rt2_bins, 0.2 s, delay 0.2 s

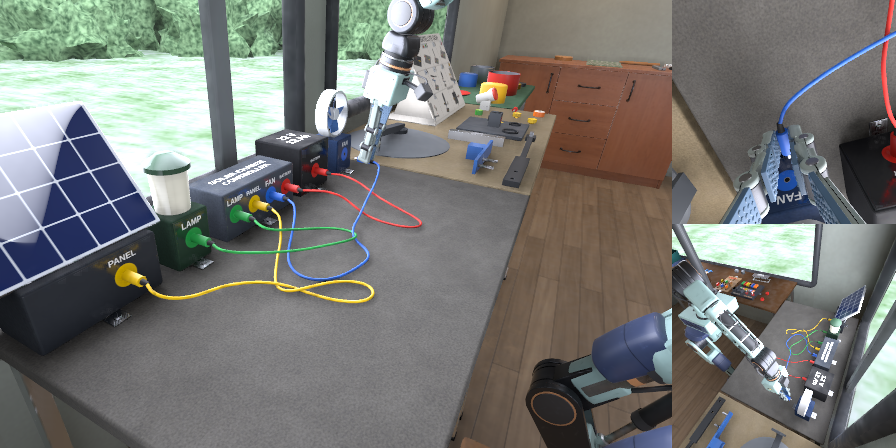R 622 -208 61, 24 0 -97, 0 100 0, 12. Base. Camera 261 608 338, 42 -79 -46, -87 -48 3

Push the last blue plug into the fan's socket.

0 137 123 129 128 128 130 244 128 128 128
